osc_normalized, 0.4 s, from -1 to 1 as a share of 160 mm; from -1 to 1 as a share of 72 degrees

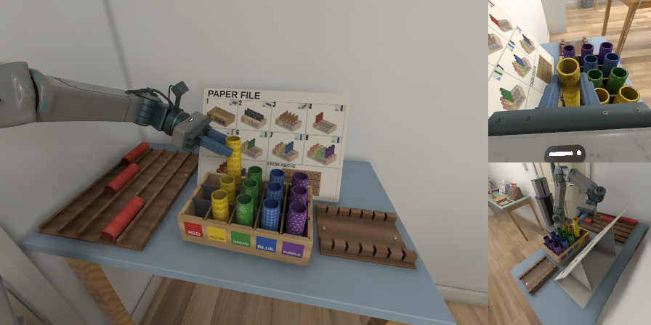R 522 -147 177, 5 -93 -36, -100 -6 1, 29. Camera 95 -320 427, 80 26 -54, 30 -95 -1

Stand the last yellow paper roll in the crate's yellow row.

[-0.001, -0.001, -0.276, 0.000, 0.000, 0.000, 0.59]
